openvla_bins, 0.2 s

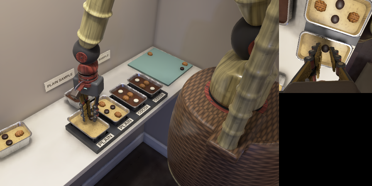R -181 83 994, -7 76 64, 94 26 -21, 21. Base. Camera 796, 7 -77 -64

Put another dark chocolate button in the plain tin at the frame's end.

128 135 135 128 128 128 35 128 128 128
